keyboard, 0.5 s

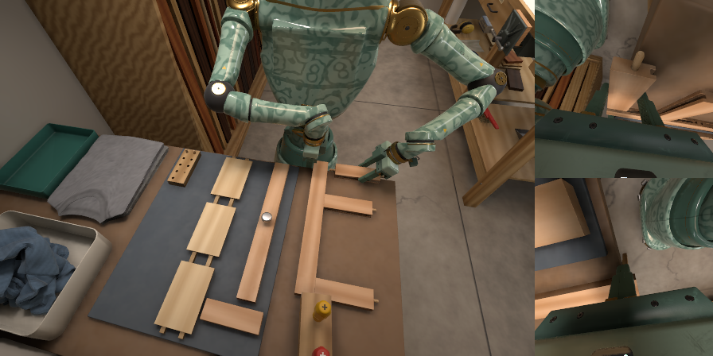R 126 753 619, -1 100 0, 22 0 97, 0. L 303 749 573, -55 82 11, -21 -1 -98, 50. Base. Camera 1569, -3 80 60, 100 3 0

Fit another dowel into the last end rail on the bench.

R> d3 f1 L> a8 f1 w2 x10
